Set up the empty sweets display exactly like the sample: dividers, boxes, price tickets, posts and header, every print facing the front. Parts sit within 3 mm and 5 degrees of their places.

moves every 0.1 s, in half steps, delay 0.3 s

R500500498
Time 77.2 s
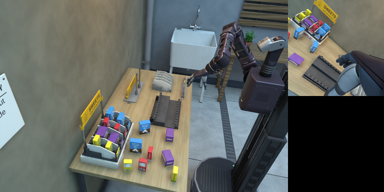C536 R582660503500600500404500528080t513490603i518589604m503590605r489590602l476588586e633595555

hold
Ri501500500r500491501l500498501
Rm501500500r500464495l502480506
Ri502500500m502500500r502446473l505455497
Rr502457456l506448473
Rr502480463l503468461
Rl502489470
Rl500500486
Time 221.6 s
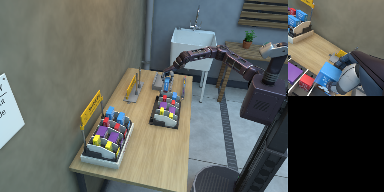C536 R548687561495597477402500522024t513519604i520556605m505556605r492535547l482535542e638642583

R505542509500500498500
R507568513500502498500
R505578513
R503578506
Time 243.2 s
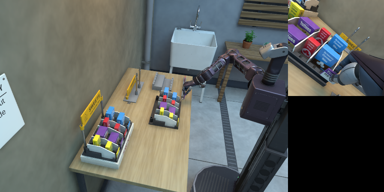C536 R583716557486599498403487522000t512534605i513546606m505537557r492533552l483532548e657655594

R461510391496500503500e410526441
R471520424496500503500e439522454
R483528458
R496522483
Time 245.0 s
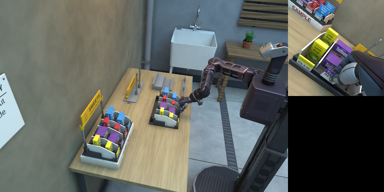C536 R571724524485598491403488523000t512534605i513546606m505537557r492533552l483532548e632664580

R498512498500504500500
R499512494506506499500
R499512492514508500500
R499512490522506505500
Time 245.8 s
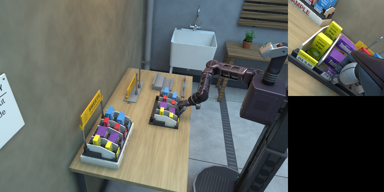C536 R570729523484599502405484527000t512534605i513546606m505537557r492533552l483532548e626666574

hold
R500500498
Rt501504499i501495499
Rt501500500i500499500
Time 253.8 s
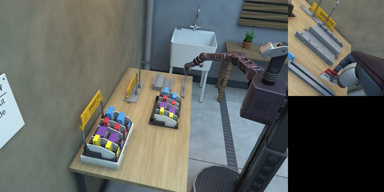C536 R599714637489599502403489522000t513534604i515546606m506537557r492533551l483532548e681657598

R473506354494500503500
R473506356e486494500
R471508357496500503500
R467506357496500503500
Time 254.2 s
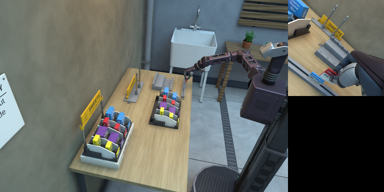C536 R595715608488599500403488522000t513534604i515546606m506537557r492533551l483532548e686654598

R465508357494500503500
R462506361
R460508360496498503500e411518487
R458506364496500503500e398518478
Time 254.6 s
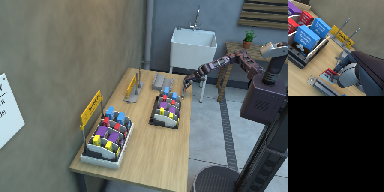C536 R588716580486599497403487522000t513534604i515546606m506537557r492533551l483532548e677655598

R457508370496500503500e395522469
R462510385496500502500e404526464
R472520416e429524469
R484526448498500502500
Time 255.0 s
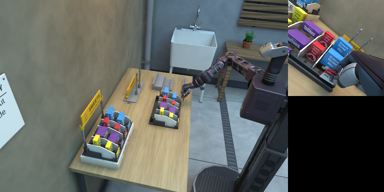C536 R579718552484599494404485523000t513534604i515546606m506537557r492533551l483532548e657660594

R495518475
R499506492
hold
hold
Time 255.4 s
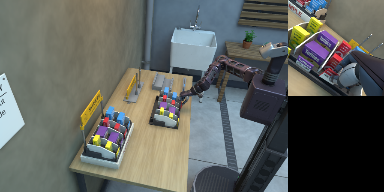C536 R575722540483598493404485523000t513534604i515546606m506537557r492533551l483532548e646664589

hold
hold
R502500500
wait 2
R500500498
hold
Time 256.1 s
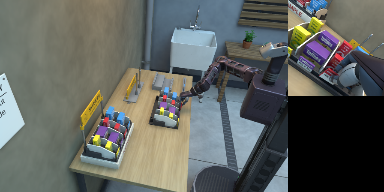C536 R575722540483598493404485523000t513534604i515546606m506537557r492533551l483532548e647664589

hold
R498508500498506502500
R496518502494512503500
R494518501
R492512499498504502500
R494510497500502502500
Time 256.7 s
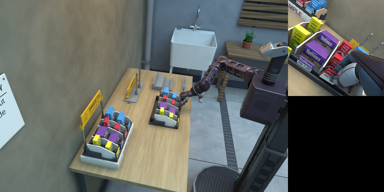C536 R575723541482598492405484525000t513534604i515546606m506537557r492533551l483532548e647667589

R498512498502504500500
R498512496506506497500
R499512492513508493500
R497512490517506490500
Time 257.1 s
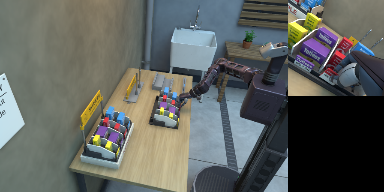C536 R573726541480598491406484529000t513534604i515546606m506537557r492533551l483532548e646669588

R497512490517502490500
R499506494513500493500
hold
hold
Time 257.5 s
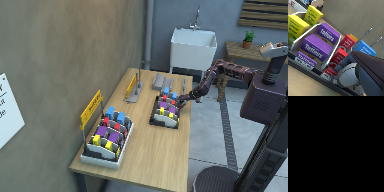C536 R573729540485599500406486532000t513534604i515546606m506537557r492533551l483532548e640670585

hold
Rt500504499i500496499
Rt500499500i500499500l500500501
Rt500498500i500502500l500500501
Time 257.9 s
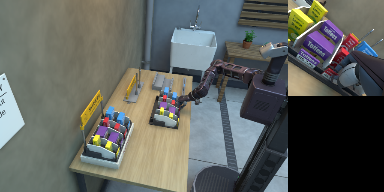C536 R573729540487599504406487531000t513534604i515546606m506537557r492533551l483532548e639669584

R500502498t500496500i500504500l501500500
Rt500494500i499506499m500500501r500500501l500501500
Rm500500503r500500502l500500501
Ri499503500m500500504r500501503
Rm500500504l500500501
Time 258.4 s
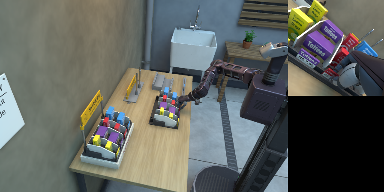C536 R573730540487599504406487531001t512530604i514550606m506537557r492533551l483532548e639670584

R502498496m500500502r500500502e498494500
Rm500500502l500501501e498494500
R502486496r500500501
R502466496r500500501
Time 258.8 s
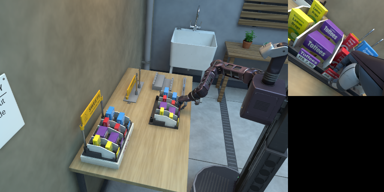C536 R573730540487599504406487531005t512527604i513553606m506537561r492534554l482532549e639669584

R504440502
R503416508e508436513
R511422540500498498500e533430526
R522456583e577454546
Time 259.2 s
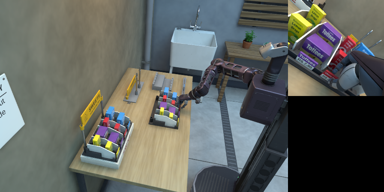C536 R574724540487599504406486531006t513526604i513553606m506537563r492534555l482533550e639666585

R532488619498496498500e606480553
R538508636498494498500
R536514635500494498500
R537518631500494498500
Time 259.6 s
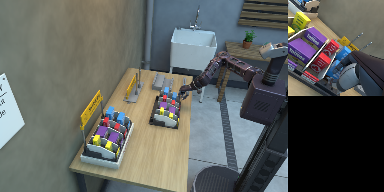C536 R578713555488599504405488530006t513526604i513553606m506537563r492534555l482533550e653656593

R535516631
R536514633500496500500
R535514631500496498500
R532516621502494498500
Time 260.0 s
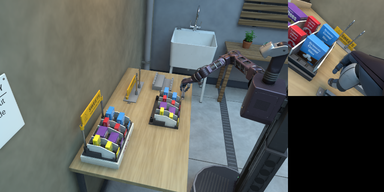C536 R585717582489599502404489526006t513526604i513553606m506537563r492534555l482533550e673656598

R525522598
R517528562
R508524531
hold
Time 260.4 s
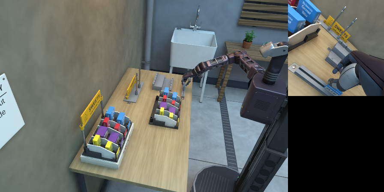C536 R592721607490599502403490523006t513526604i513553606m506537563r492534555l482533550e681656598

hold
hold
hold
hold
